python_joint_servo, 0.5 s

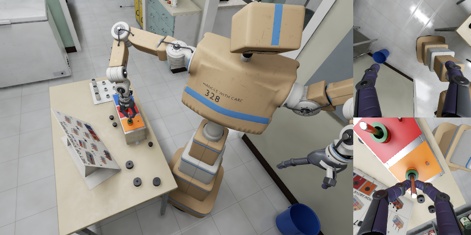R joints 70 96 -103 122 -59 -13 9, 169 -484 206, 0 4 -100, -22 98 4, 3, tips 0 -9 145, 0 11 146. L joints -9 147 26 126 -54 47 -110, 287 332 517, 0 0 -100, 0 -100 0, 126, tips 0 74 146, 0 -74 147. Torso joints 663. Base. Camera 719 -4 1093, -60 -20 -78, -43 90 10
right.servo_j([1.224, 1.682, -1.801, 2.138, -1.035, -0.225, 0.158])
right.gripper.move(0.003)
right.move_thumb(0.000, -0.009, 0.145)
right.move_index(0.000, 0.011, 0.146)
left.servo_j([-0.152, 2.558, 0.449, 2.193, -0.946, 0.815, -1.920])
left.gripper.move(0.126)
left.move_thumb(0.000, 0.074, 0.146)
left.move_index(0.000, -0.074, 0.147)
torso.move(0.663)
base.move(0.000, 0.000, 0.000)

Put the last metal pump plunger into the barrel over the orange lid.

right.servo_j([1.190, 1.648, -1.838, 2.085, -0.963, -0.227, 0.126])
right.gripper.move(0.000)
right.move_thumb(0.000, 0.025, 0.121)
right.move_index(0.000, -0.037, 0.105)
left.servo_j([-0.152, 2.559, 0.450, 2.192, -0.946, 0.817, -1.920])
left.move_thumb(0.000, 0.075, 0.146)
